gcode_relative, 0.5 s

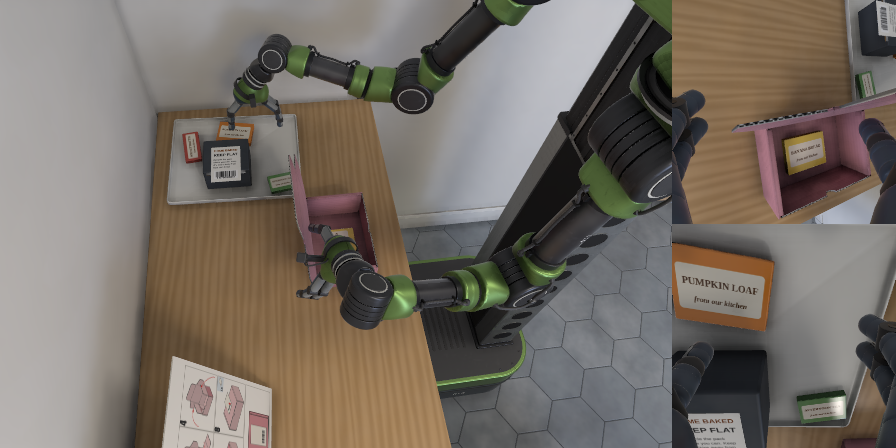R 628 -387 86, -1 0 -100, -100 -7 1, 114, tips 0 -66 145, 12 65 147, -12 65 147. L 536 121 204, 40 -44 -80, -21 -90 38, 121, tips 0 70 145, 12 -68 146, -12 -68 146. Base. Camera 589 595 1123, -11 -52 -85, -99 14 4

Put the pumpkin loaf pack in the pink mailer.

T1 G91 G1 X31.9 Y-17.8 Z-11.5 A0.3 B0.3 C-7.4 S114.1
T2 G91 G1 X0.0 Y0.0 Z0.0 A0.0 B0.0 C0.0 S120.2
